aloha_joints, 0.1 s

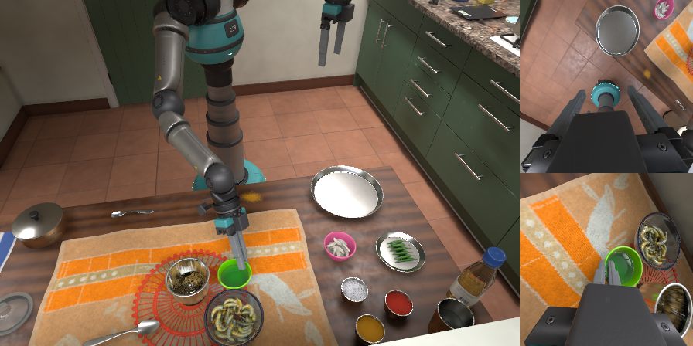R joints 33 46 -23 51 40 -49 -14, 510 -527 44, 46 -27 -84, 1 -95 31, 4. L joints 114 1 -98 56 114 -98 55, 460 -47 399, 0 0 -100, 0 -100 0, 80. Torso joints 271. Camera 828 -889 815, -42 59 -69, 82 58 -1
[1.995, 0.015, -1.706, 0.976, 1.994, -1.705, 0.961, 1.00, 0.571, 0.797, -0.398, 0.885, 0.691, -0.864, -0.249, 0.05, 0.271]

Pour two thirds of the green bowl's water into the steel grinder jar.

[1.995, 0.016, -1.706, 0.978, 1.994, -1.705, 0.962, 1.00, 0.555, 0.811, -0.393, 0.927, 0.687, -0.884, -0.227, 0.06, 0.271]
